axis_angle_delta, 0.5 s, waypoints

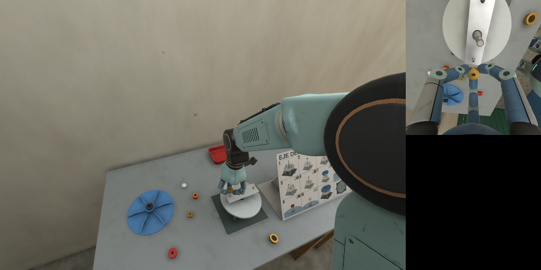R 403 52 177, 1 -1 -100, -99 15 -1, 20, tips 0 -17 146, 16 9 146, -16 9 146. Base. Camera 58 199 721, 79 -9 -61, -12 -99 0

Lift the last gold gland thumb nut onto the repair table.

position: -4.5 7.4 -3.3; rotation: 0.02 0.00 -1.00 40.3; gripper: 0.4; thumb: 0.0 1.3 -0.7; index: -1.8 -1.0 -0.9; middle: 1.8 -0.9 -1.0
